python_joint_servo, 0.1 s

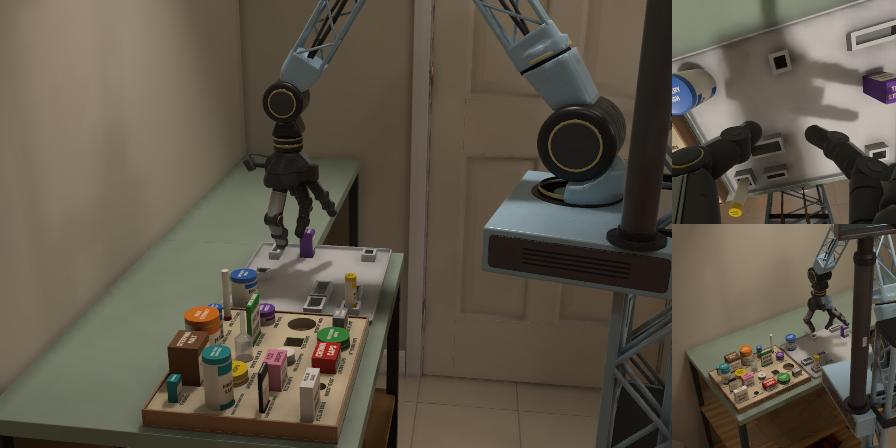R joints 2 30 10 119 -9 31 108, 614 62 117, -1 0 -100, -6 -100 0, 46, tips 0 -36 176, 30 125 157, 0 33 178, -30 124 157. Torso joints 516. Camera -118 1474 717, 38 -86 -34, -91 -40 -1
arm.servo_j([0.037, 0.527, 0.174, 2.084, -0.157, 0.549, 1.885])
arm.gripper.move(0.046)
arm.move_thumb(0.000, -0.036, 0.176)
arm.move_index(0.030, 0.125, 0.157)
arm.move_middle(0.000, 0.033, 0.178)
arm.move_ring(-0.030, 0.124, 0.157)
torso.move(0.516)

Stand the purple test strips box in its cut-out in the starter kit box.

arm.servo_j([0.172, 0.557, 0.205, 2.056, -0.214, 0.551, 1.683])
arm.gripper.move(0.047)
arm.move_thumb(0.000, -0.037, 0.176)
arm.move_middle(0.000, 0.034, 0.178)
